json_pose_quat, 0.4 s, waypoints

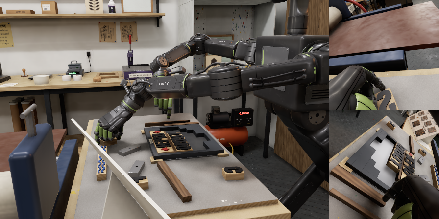R 443 -218 62, 0 0 -100, 3 100 0, 33, tips 15 13 124, 15 80 126, 6 43 74, -10 40 66, -21 39 59. L 687 -52 32, 13 -31 -94, -91 -42 1, 40, tips 15 -9 124, 15 -84 126, 6 -44 74, -10 -40 66, -22 -39 60. Base. Camera 657 906 386, -17 -95 -26, -98 18 -2
{"right": {"position": [0.443, -0.218, 0.062], "rotation": [0.001, 0.013, 1.000, 0.000], "gripper": 0.033, "thumb": [0.015, 0.013, 0.124], "index": [0.015, 0.080, 0.126], "middle": [0.006, 0.043, 0.074], "ring": [-0.010, 0.040, 0.066], "little": [-0.021, 0.039, 0.059]}, "left": {"position": [0.687, -0.052, 0.032], "rotation": [0.096, 0.830, -0.531, 0.143], "gripper": 0.040, "thumb": [0.015, -0.009, 0.124], "index": [0.015, -0.084, 0.126], "middle": [0.006, -0.044, 0.074], "ring": [-0.010, -0.040, 0.066], "little": [-0.022, -0.039, 0.060]}, "base": [0.000, 0.000, 0.000]}

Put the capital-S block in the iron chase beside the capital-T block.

{"right": {"position": [0.443, -0.218, 0.063], "gripper": 0.034, "index": [0.016, 0.080, 0.126]}, "left": {"position": [0.687, -0.052, 0.030], "rotation": [0.096, 0.830, -0.530, 0.144], "gripper": 0.027, "thumb": [0.015, -0.017, 0.124], "index": [0.015, -0.077, 0.125]}}
